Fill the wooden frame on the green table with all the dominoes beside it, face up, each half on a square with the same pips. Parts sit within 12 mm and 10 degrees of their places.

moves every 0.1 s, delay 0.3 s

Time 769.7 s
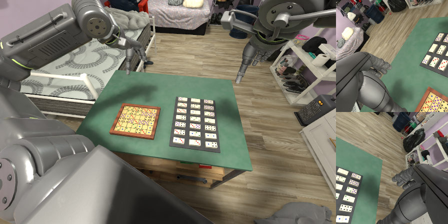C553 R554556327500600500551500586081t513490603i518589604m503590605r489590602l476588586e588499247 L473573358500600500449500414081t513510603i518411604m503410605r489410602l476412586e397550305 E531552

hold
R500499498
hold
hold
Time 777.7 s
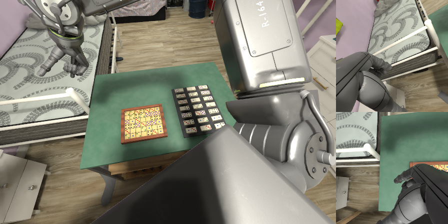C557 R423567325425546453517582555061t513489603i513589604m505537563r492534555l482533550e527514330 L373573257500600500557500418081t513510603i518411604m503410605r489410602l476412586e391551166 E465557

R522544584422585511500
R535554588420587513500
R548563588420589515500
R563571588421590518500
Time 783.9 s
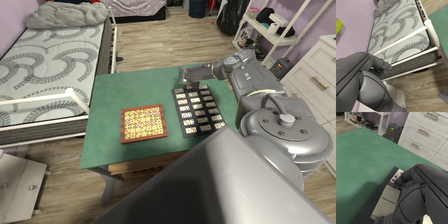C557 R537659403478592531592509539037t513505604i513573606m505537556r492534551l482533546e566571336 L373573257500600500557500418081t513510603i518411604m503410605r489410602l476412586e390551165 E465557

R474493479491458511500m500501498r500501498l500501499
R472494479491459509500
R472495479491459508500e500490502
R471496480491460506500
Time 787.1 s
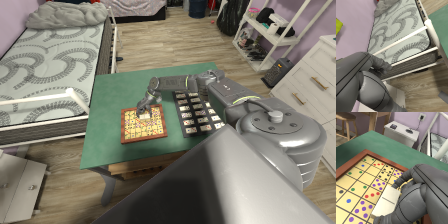C557 R468663346506593463402499482038t513505604i512573605m505538552r491536547l482535542e542588333 L373573257500600500557500418081t513510603i518411604m503410605r489410602l476412586e390551165 E465557

R501506499501498500500
R502508498
R501508499t500510500i501491500
R501506499t500503500i500497500
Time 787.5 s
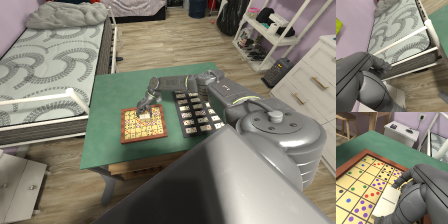C557 R468664346506593463402499481038t513505604i512573605m505538552r491536547l482535542e541589333 L373573257500600500557500418081t513510603i518411604m503410605r489410602l476412586e391551165 E465557

R501505500t500499500i500501500
Rt500499500i500501500
Rt500498500i500502500
Rt500498500i500502500
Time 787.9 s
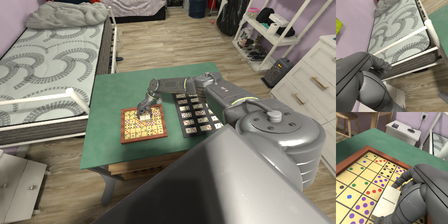C557 R469667346506593464402499480040t513504604i512574605m505538552r491536547l482535542e540590332 L373573257500600500557500418081t513510603i518411604m503410605r489410602l476412586e391551165 E465557

Rt500496500i500504500
Rt500497500m500499504r500499503l500499503
Ri501502500m500498506
Rm500498506r500498506l501498505
Rm500500505r500500503l500500503
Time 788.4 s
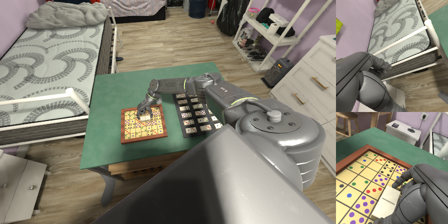C557 R469667346506593464402499480046t513500604i512578605m505538553r491536548l481535543e539590332 L373573257500600500557500418081t513510603i518411604m503410605r489410602l476412586e391551165 E465557

R502500499m500501504r500501503l501498503
Rr500500502l501499502
Rl501499502
hold
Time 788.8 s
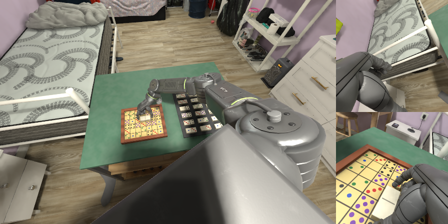C557 R469667346506593464402499481046t513499604i512579605m505536561r491535553l482533548e540590332 L373573257500600500557500418081t513510603i518411604m503410605r489410602l476412586e391551165 E465557

Rr500500501
hold
R501491500r500499501
R501476500
R507468502501500500500
R518473504502500500500
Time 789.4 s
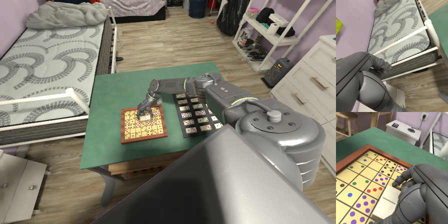C557 R469667346506593464402499481046t513499604i512579605m505537562r491535555l482532550e540590332 L373573257500600500557500418081t513510603i518411604m503410605r489410602l476412586e391551165 E465557

R535483508504500501500e535484506
R551491513506500501500e545485501
R563495517508500502500e552485497
R569498518508500502500e552487493
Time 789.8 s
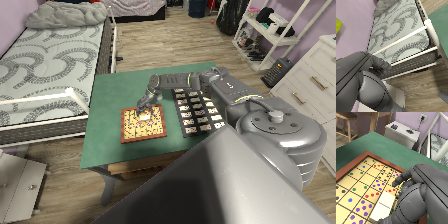C557 R474658348506594466402500481046t513499604i513579605m505537562r491534555l482532550e549584335 L373573257500600500557500418081t513510603i518411604m503410605r489410602l476412586e391551165 E465557

R570500518509500502500e549487490
R570502518509500501500
R570503518509500501500
R570505517508500501500
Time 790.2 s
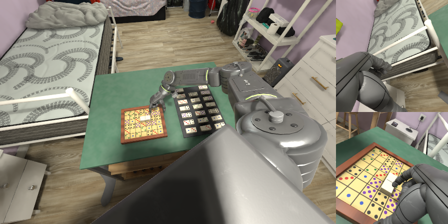C557 R493657353504597474402499481046t513499604i513579605m505537562r491534555l482532550e567579333 L373573257500600500557500418081t513510603i518411604m503410605r489410602l476412586e390551165 E465557

R570506518509500501500
R569506518509500501500
R567508517509500501500
R564511516508500501500
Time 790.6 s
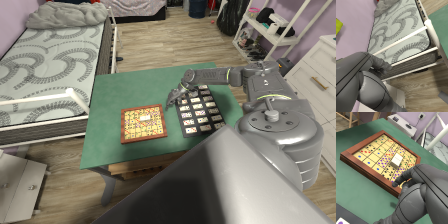C557 R517659360502599485402499481046t513499604i513579605m505537562r491534555l482532550e581576327 L373573257500600500557500418081t513510603i518411604m503410605r489410602l476412586e390551165 E465557

R555513514507500501500e509499493
R544514511506500501500
R530511507
hold
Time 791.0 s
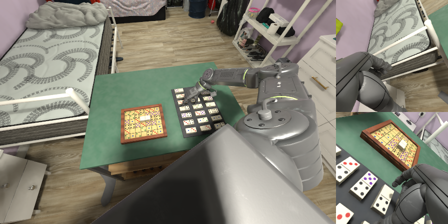C557 R539662367500600495402500481046t513499604i513579605m505537562r491534555l482532550e588575323 L373573257500600500557500418081t513510603i518411604m503410605r489410602l476412586e390551166 E465557

R506502501501500499500
hold
hold
R500499499
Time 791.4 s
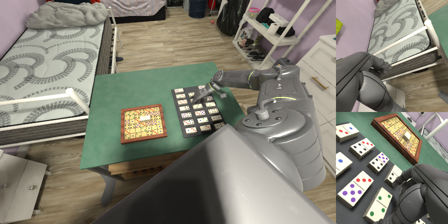C557 R549666370500600499402499481046t513499604i513579605m505537562r491534555l482532550e588576322 L373573257500600500557500418081t513510603i518411604m503410605r489410602l476412586e390550165 E465557

R499503499
R499510498501500500500
R499514497t500505500i500495500
R499512498
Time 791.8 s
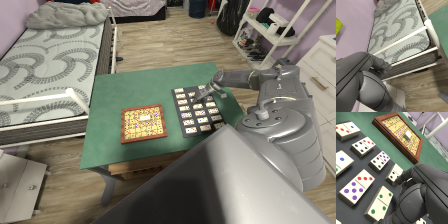C557 R549666370500600500402500481046t513499604i513579605m505537562r491534555l482532550e588576323 L373573257500600500557500418081t513510603i518411604m503410605r489410602l476412586e390551166 E465557

R499507499t500505500i500495500
R500502499t500505500i500495500
Rt500501500i500498500
Rt500506500i500494500m500500499r500500499l500500499
